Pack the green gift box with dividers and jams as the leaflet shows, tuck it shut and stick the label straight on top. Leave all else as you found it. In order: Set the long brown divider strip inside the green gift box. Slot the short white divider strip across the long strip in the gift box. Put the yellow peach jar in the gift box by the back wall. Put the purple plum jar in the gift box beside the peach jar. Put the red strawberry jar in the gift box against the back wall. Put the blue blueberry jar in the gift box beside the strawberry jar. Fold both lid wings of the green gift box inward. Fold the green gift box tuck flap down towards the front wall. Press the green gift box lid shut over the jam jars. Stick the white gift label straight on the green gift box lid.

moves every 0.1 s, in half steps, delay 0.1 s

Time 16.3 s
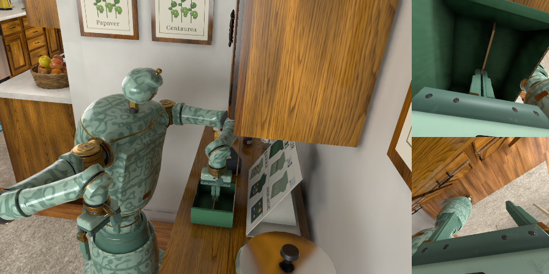C528 R434684428500600499453499412110e363656436 L517706513500600501401500513002e529652586

hold
hold
hold
L496498503
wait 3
L498504502
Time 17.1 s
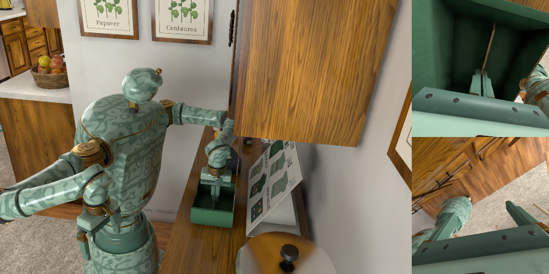C528 R434684428500600499453499412110e363656436 L516706513500600500401500513002e529652586

L499508504498498500500
L499510504
L496512503
L496512503
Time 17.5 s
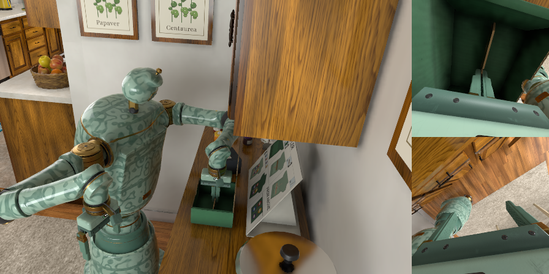C528 R434684428500600499453499412110e363656436 L517708513500600500401500512002e529653586

L498512500
R498502502 L498502502
hold
hold
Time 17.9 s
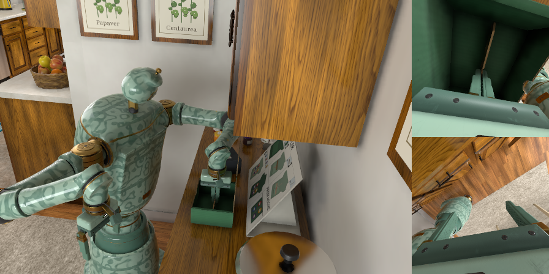C528 R434684428500600499453499412110e363656436 L517708513500600500401500512002e529654586

hold
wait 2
L498502500500500500522
hold
hold
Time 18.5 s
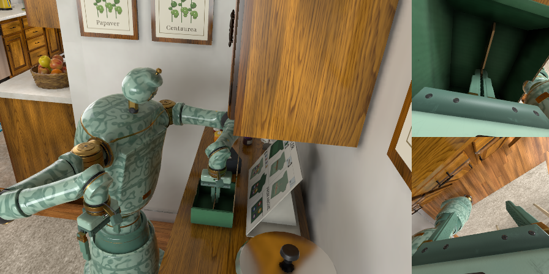C528 R434684428500600499453499412110e363656436 L517708513499600500401499512019e529654586

hold
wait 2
L496470501
L496440503
L495416507500498500500
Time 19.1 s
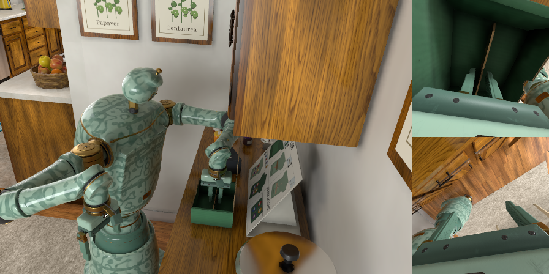C528 R434684428500600499453499412110e363656436 L517706513500600500401500512024e529652586

L492406517500494500500
L483408537500488500500
L479420557500482500500
L490432574500476500500
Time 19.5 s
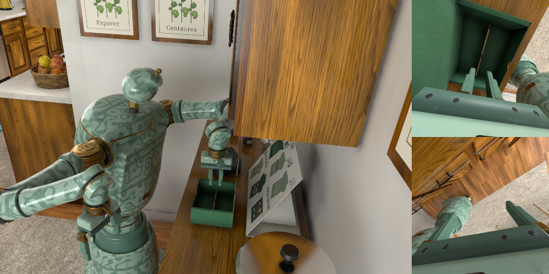C528 R434684428500600499453499412110e363656436 L515688517500600500400500508024e527638590

L505448586500470500503
L528470589500468502500
L546490591500466502505e512516575
L556504587502468500500
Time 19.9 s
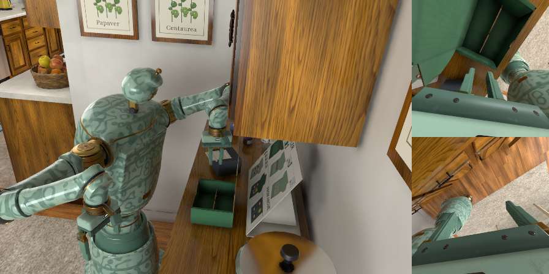C528 R434684428500600499453500412110e363656436 L517676534500600499401500488027e527628608

L562512587502468500500
L564516584502468500500
L564518584502470502504
L566518584502470500500
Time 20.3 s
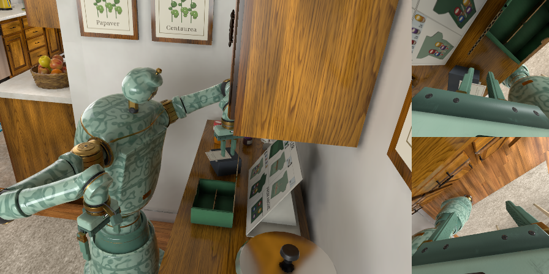C528 R434684428500600499453499412110e363656436 L530677552500600499407500464030e527631626

L565516582502468500503
L566516584502468500500
L566516584500470500500
L563516582500470498500
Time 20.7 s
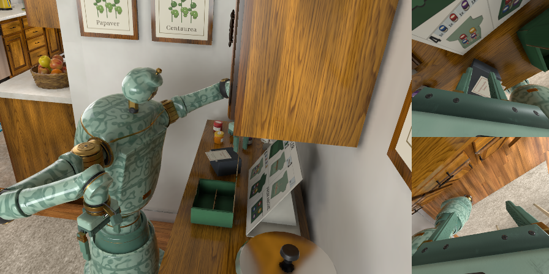C528 R434684428500600499453499412110e363656436 L545681569500600500417500444037e524636641

L563516582502470498504
L563514582502468500500
L563514582502468500503
L563516582502470498500
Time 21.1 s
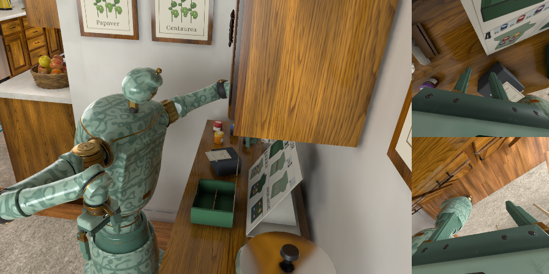C528 R434684428500600499453499412110e363656436 L559684586500600500432500427041e521641652

L563516582502470498500
L563514582500470498500
L563514580500470498504
L563514582502468498500
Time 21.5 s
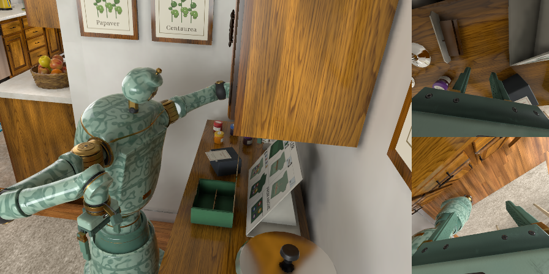C528 R434684428500600499453499412110e363656436 L574687604500600500450500413044e519645656

L561514581502468498500
L554512574502472498500
L544510561502478498500
L525506535502486498500
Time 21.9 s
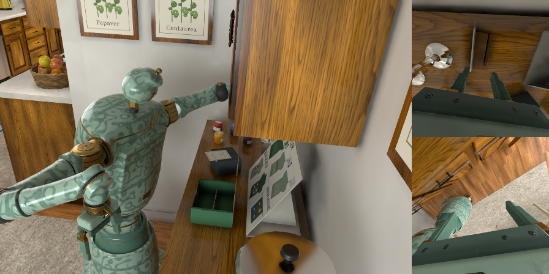C528 R434684428500600499453499412110e363656436 L588690620500600500471500404048e519647655

L506502511502496498503
hold
L494500499500500500500
hold
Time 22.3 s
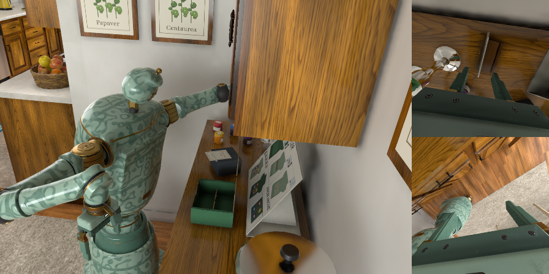C528 R434684428500600499453499412110e363656436 L592691625500600501477501403051e520647654

hold
hold
L494520501500500498486
L496544499500500498475
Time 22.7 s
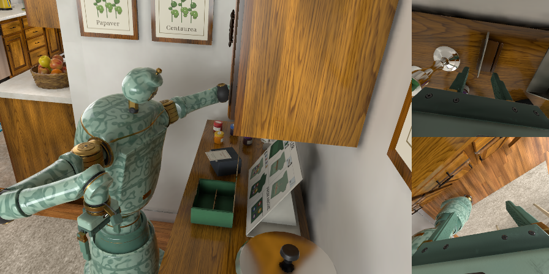C528 R434684428500600499453499412110e363656436 L592691625500600501477501403051e521647654

L496560499
L496564499498500500500
L494556501
L494544501
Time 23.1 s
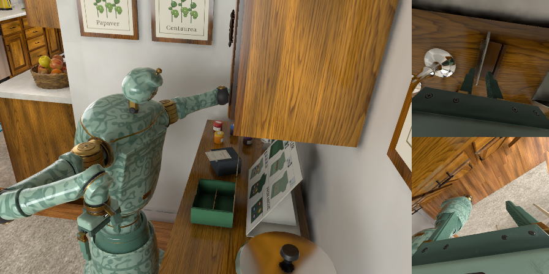C528 R434684428500600499453499412110e363656436 L592702624500600500477500403026e520651655

L494524501
hold
hold
L494498501500500500474
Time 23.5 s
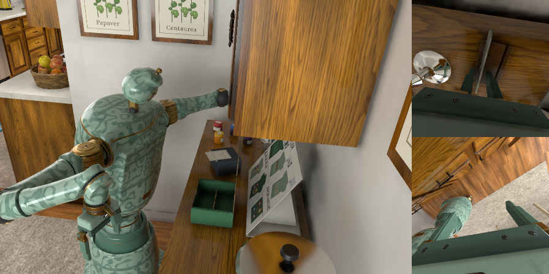C528 R434684428500600499453499412110e363656436 L592708624500600500477500403026e520654656

hold
hold
hold
hold
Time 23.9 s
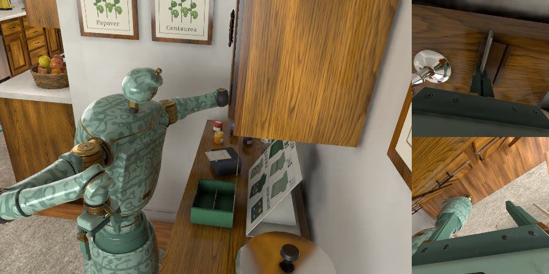C528 R434684428500600499453499412110e363656436 L592708624500600500477500403002e520654656

hold
L496470501
L494436501
L485412494
L470408486
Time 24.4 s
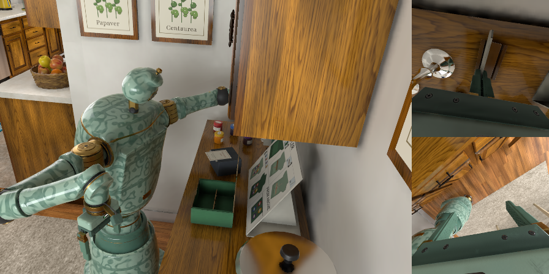C528 R434684428500600499453499412110e363656436 L591699624501600500477500403002e520652655

L445430469
L421460452500498502500
L408480444500498502500
L403488440
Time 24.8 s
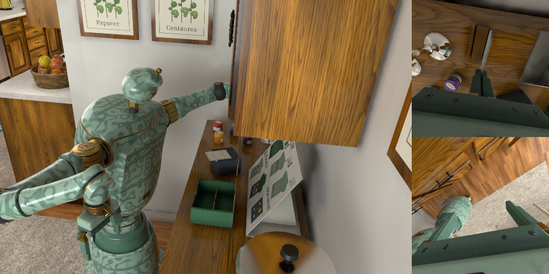C528 R434684428500600499453499412110e363656436 L579686616502600500478500403002e517647659

L403492440498498502500
L403492440
L401492440e511478478
L401492438500498502500
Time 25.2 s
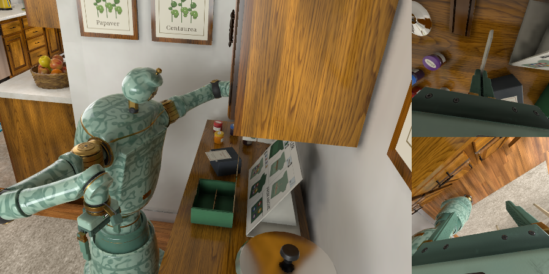C528 R434684428500600499453499412110e363656436 L560684603502600500479500402002e513646663

L401492438
L401492438499498504500
L403492440499498504500
L403492438498498502500
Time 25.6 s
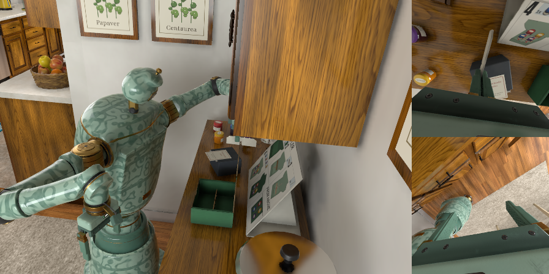C528 R434684428500600499453499412110e363656436 L540682590501600500480501402002e514641661

L404492434
L410494429498498502500
L421498420
L431502408498498502500
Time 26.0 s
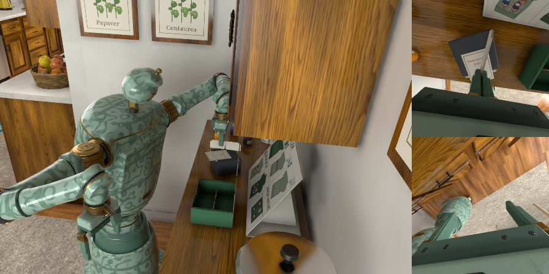C528 R434684428500600499453499412110e363656436 L521681576501600501482501402002e517632652

L446506400
L462508394498498500500
L473512391498496500500
L483514389
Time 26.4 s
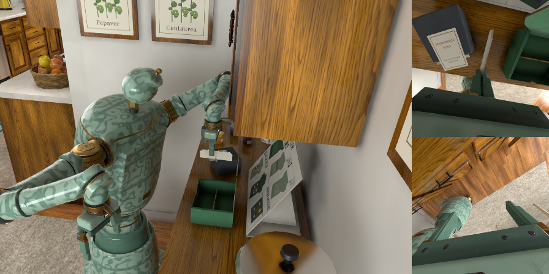C528 R434684428500600499453499412110e363656436 L512682554501600501483502401002e523623630

L487516387496498501500
L487516389496498501500
L487516389
L488514391498498498500
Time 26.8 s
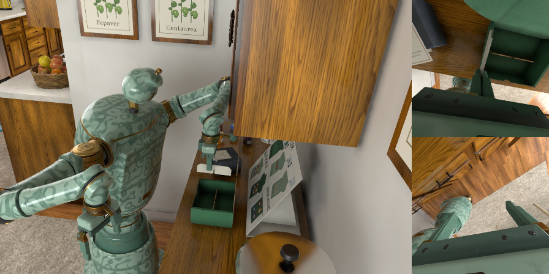C528 R434684428500600499453499412110e363656436 L510685531500600501485501401002e524621605

L489514403
L489512421496498501500e491540416
L492508455496498501500e499538450
hold
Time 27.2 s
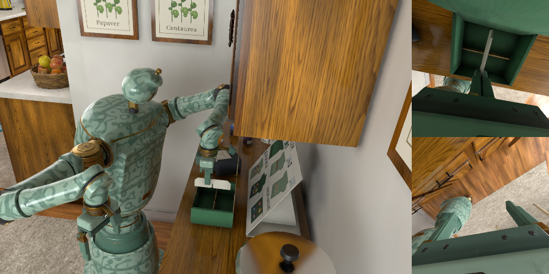C528 R434684428500600499453499412110e363656436 L508687512500600501487501401002e520623585

hold
hold
hold
hold
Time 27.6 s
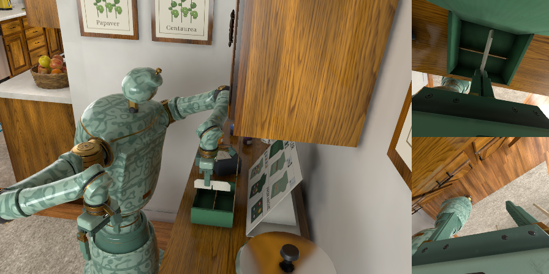C528 R434684428500600499453499412110e363656436 L508687511500600500487500401002e520624584

L496502501
hold
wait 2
L508518497
L515538492500498500500
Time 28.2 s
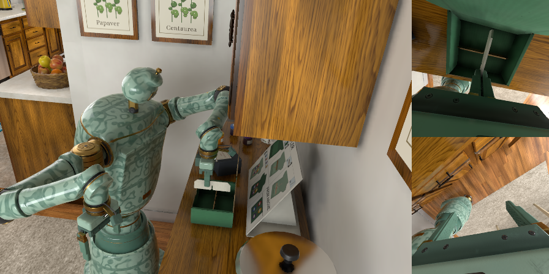C528 R434684428500600499453499412110e363656436 L508688511500600500487500401002e520625584

L513548494
L506542497
L500526502
hold
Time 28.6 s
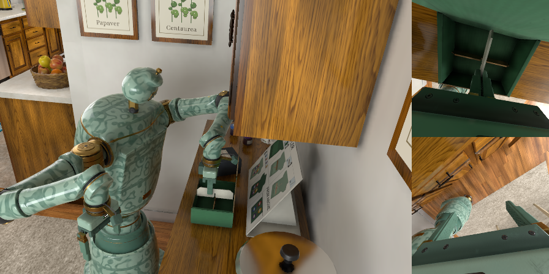C528 R434684428500600499453499412110e363656436 L511696509500600500488500401002e522630582

hold
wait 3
L496498503
hold
hold
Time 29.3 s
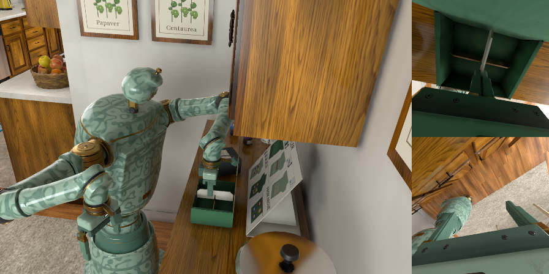C528 R434684428500600499453499412110e363656436 L511697509500600500488500401002e522631582

hold
L498502502
L498504502
L496506503
L496510503
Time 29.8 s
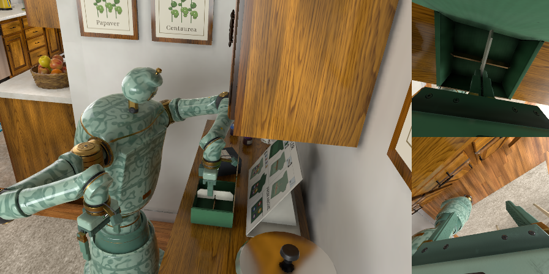C528 R434684428500600499453499412110e363656436 L511697509500600500488500401002e522631582

L496512503
L496512503
L496512503
L498512502
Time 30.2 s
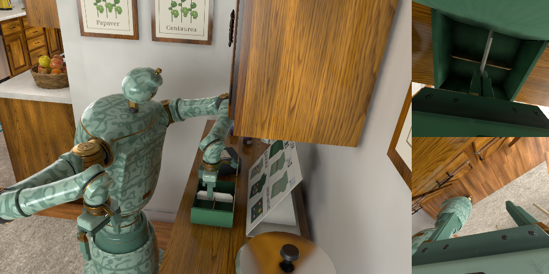C528 R434684428500600499453499412110e363656436 L511700510500600500488500401002e522632582

L498512500
L496512501
L496512503
L496512503
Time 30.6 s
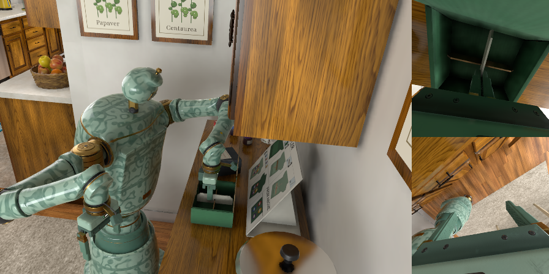C528 R434684428500600499453499412110e363656436 L511702509500600500488500401002e523634582

L498512502
L496512503
L496512503
L496512503
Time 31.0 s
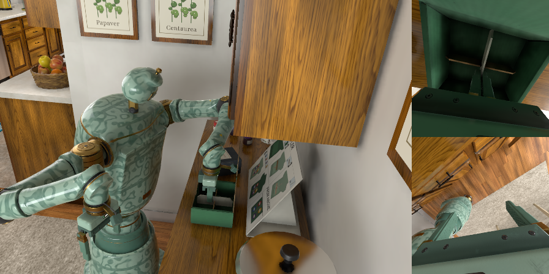C528 R434684428500600499453499412110e363656436 L511705510500600500488500401002e523635581

L498512502
L498512500
L496512501
L496512503
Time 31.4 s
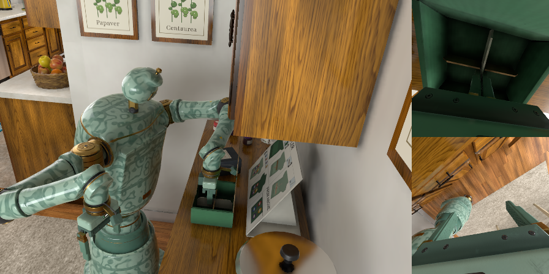C528 R434684428500600499453499412110e363656436 L511707509500600500488500401002e524636581

L496512503
L496512503
R498502502 L496502503
R498502502
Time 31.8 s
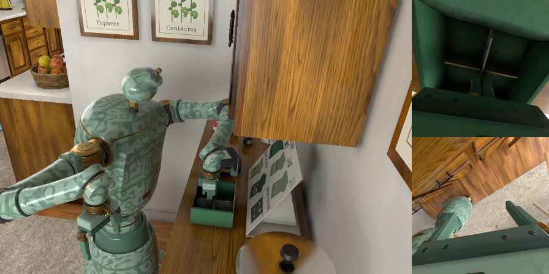C528 R434684428500600499453499412110e363656436 L511708510500600500488500401002e524638581

hold
hold
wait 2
L498502502500500500518
hold
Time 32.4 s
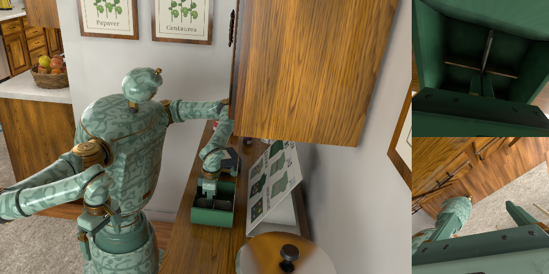C528 R434684429500600499453499412110e363656436 L511708510500600500488500401002e524637581

L498500500
hold
hold
L496500503
L496490503
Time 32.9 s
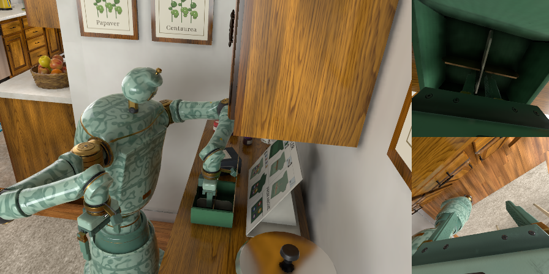C528 R434684429500600499453499412110e363656436 L511709509500600500488500401020e524637581

L496462503
L499434506
L507416519497500496500
L515422540497500494500
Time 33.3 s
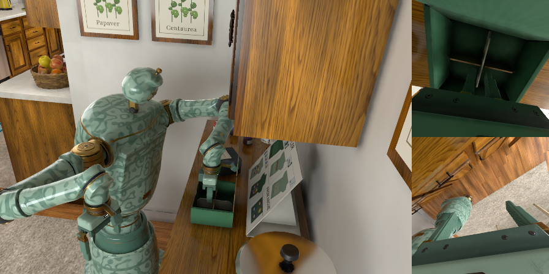C528 R434684428500600499453499412110e363656436 L511701510500600500488500401020e523633582

L528452571499500492500
L538478592501502490500
L544488601501502490500
L544490601499502490500
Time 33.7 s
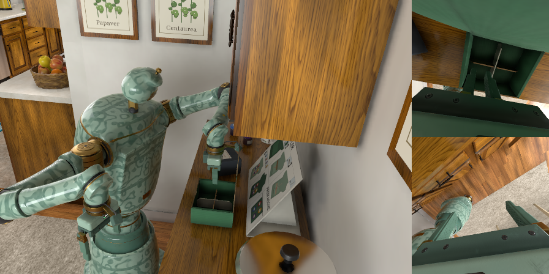C528 R434684429500600499453499412110e363656436 L517689523506600498487499401020e524625597

L542490601499502490500
L544490603500502488500e510528591
L544492603500502488500
L544496601500502488507
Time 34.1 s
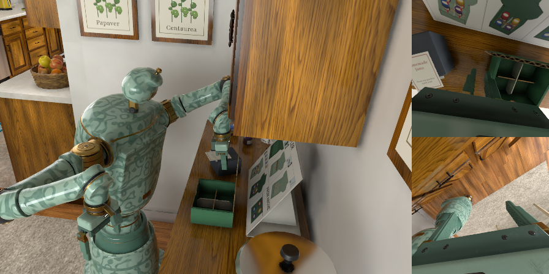C528 R434684429500600499453500412110e363656436 L527687544514599496485498401020e526625621

L544498603500502488500
L542502603501502490511
L544506603501502490500
L544510603500502488511
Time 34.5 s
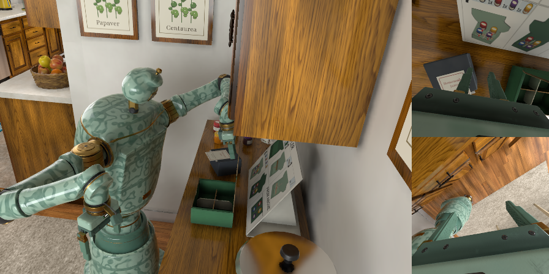C528 R434684429500600499453500412110e363656436 L537686565522597495484498401035e522632644

L542514601500500488500
L542516601500500488511
L542518601498502488500
L544518603498502488511
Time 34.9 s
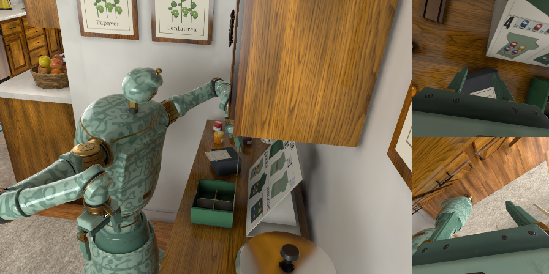C528 R434684429500600499453500412110e363656436 L547688586531595493482499402057e513644663

L544518603500502488500
L539516598501502490507
L534514586501500490500
L525510565501500492500
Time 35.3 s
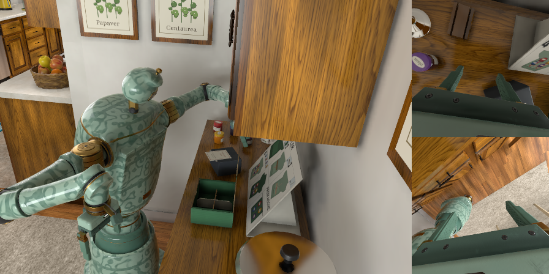C528 R434684429500600499453499412110e363656436 L557692607538592491480499402075e499656677

L513506535
hold
hold
hold
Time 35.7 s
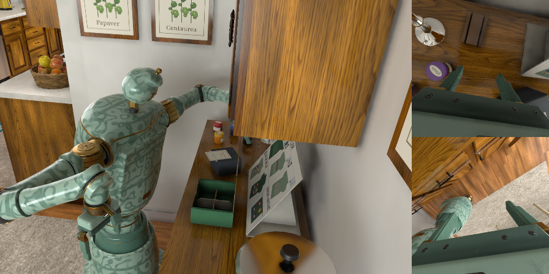C528 R434684429500600499453499412110e363656436 L561693616541591491480500402075e493659681

hold
hold
R496492501e530490486 L496490501e524476485
R494476503e526474486 L494474503498500498500e522460487
R492460503500500498500e527458488 L494458503e520444485
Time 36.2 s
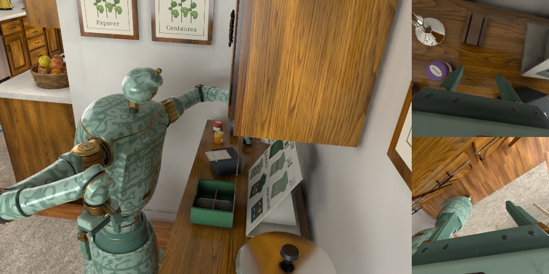C528 R434684428500600499453499412110e363655436 L561692616542591492480500402075e493659681

R492452503e530456486 L494448503e524436483
R494450501e536464483 L496444501e528436480
R496458501e538472483 L496456501e528444480
R496466501500500500500e538476483 L498464500e528450480
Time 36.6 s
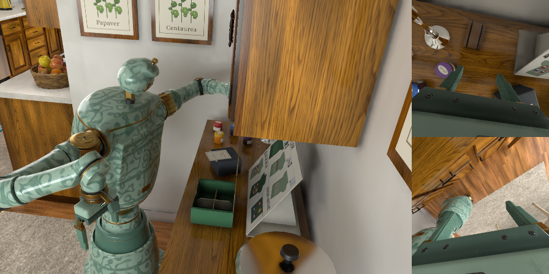C528 R433673429500600499453499412110e362645436 L560681616542590491480499402075e492649681

R496472501e538478485 L498470502500500500500e528454480
R498480500e536480485 L498478502e528456480
R498494500500500502500e534486485 Le526462480
Re536498485 Le527476478
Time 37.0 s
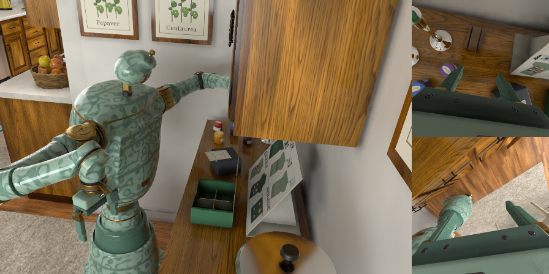C528 R433667429500600499453499412110e362639436 L561675616542590491480499402075e492641681

Le528486480
L496500501500500502500
R496500501 Le530488480
R500498500500500498500
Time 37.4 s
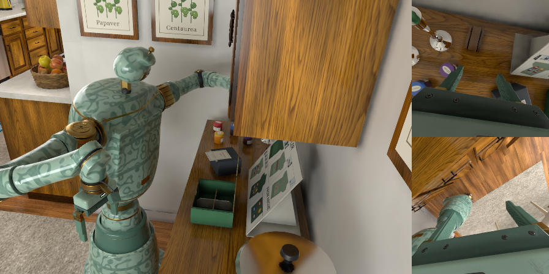C528 R433667429499600499453499412110e362638436 L561675616541591491480500402075e492639681

hold
B500499502
B497495511
B493487526
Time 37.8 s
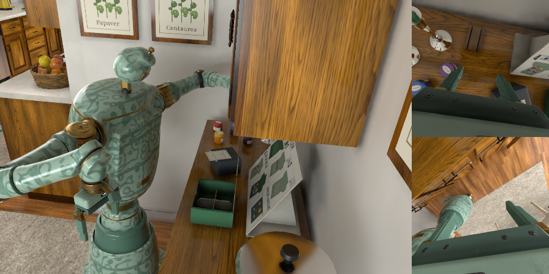C528 R434666429499600499453499412110e363638436 L561675616541591491480500402075e492639681

B490478543
B488471555
B486467563
R496502500 B485467565
